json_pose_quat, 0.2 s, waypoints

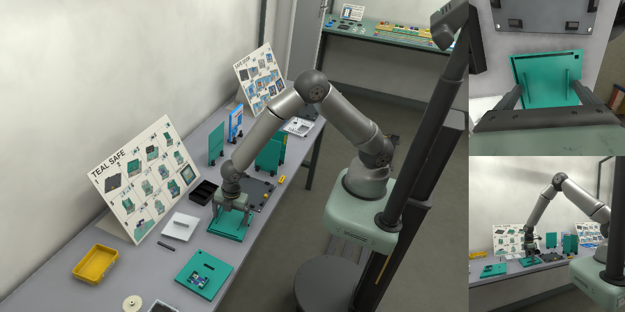R 437 317 29, 0 0 -100, -99 -12 0, 106. Camera 50 1105 989, 35 -71 -61, -89 -46 3
{"arm": {"position": [0.437, 0.317, 0.029], "rotation": [0.000, 0.749, -0.663, -0.002], "gripper": 0.106}}

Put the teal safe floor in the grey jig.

{"arm": {"position": [0.438, 0.317, 0.029], "rotation": [0.000, 0.749, -0.663, 0.001]}}
